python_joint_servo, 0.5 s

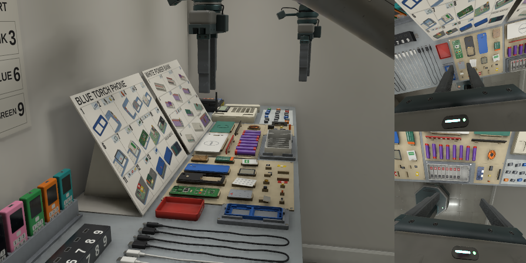R joints -10 126 18 114 125 -81 31, 451 -435 234, 0 0 -100, 0 -100 0, 128. L joints 124 19 -107 80 -59 92 -122, 633 81 267, 0 1 -100, 2 -100 -1, 40. Torso joints 618. Base. Camera 358 997 412, 30 -92 -26, -95 -31 -1
right.servo_j([-0.171, 2.194, 0.321, 1.997, 2.175, -1.414, 0.534])
right.gripper.move(0.128)
left.servo_j([2.158, 0.327, -1.859, 1.397, -1.023, 1.598, -2.128])
left.gripper.move(0.040)
torso.move(0.618)
base.move(0.000, 0.000, 0.000)

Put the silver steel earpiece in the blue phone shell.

right.servo_j([-0.171, 2.194, 0.321, 1.995, 2.175, -1.415, 0.533])
left.servo_j([2.140, 0.441, -1.922, 1.858, -1.096, 1.358, -1.813])
left.gripper.move(0.028)
